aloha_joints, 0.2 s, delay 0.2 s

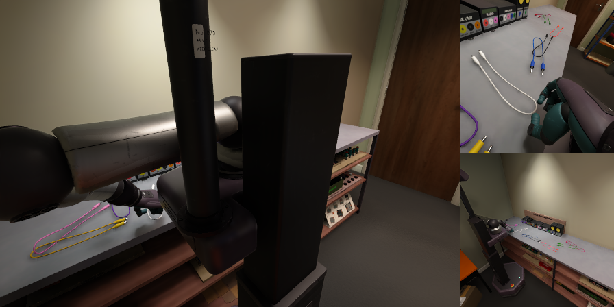R joints -101 87 -56 114 53 38 113, 371 158 42, 35 3 -94, 6 -100 0, 10, tips 17 29 106, 18 65 108, 7 44 74, -10 40 66, -21 39 59. Torso joints 805. Base. Camera -311 278 515, 76 -53 -38, -58 -81 -3
[-1.767, 1.525, -0.982, 1.991, 0.922, 0.667, 1.964, 0.11, 0.017, 0.029, 0.106, 0.018, 0.065, 0.108, 0.007, 0.044, 0.074, -0.010, 0.040, 0.066, -0.021, 0.039, 0.059, 0.805, 0.000, 0.000, 0.000]

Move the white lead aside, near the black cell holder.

[-1.761, 1.549, -0.958, 1.971, 0.930, 0.661, 1.980, 0.11, 0.017, 0.029, 0.107, 0.017, 0.065, 0.108, 0.007, 0.044, 0.074, -0.010, 0.040, 0.066, -0.021, 0.039, 0.060, 0.805, 0.000, 0.000, 0.000]
